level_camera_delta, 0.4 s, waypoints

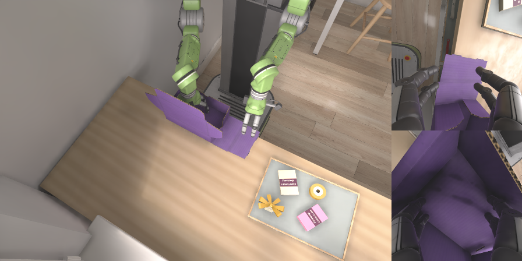R -84 1039 590, 0 100 0, 95 0 30, 116, tips 18 -66 147, 18 66 147, -18 66 147, -18 -66 147. L 160 1000 497, -10 93 -34, -33 -36 -88, 71, tips 18 44 147, 18 -44 147, -18 -44 146, -18 44 147. Base. Camera 1055, -6 90 43, 100 6 0

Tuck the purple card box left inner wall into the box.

R500514503500500500497t499500500i500498500m500499500r500500501 L516543478483489497501t501500500i500500499m500501500r500500500 B500500500
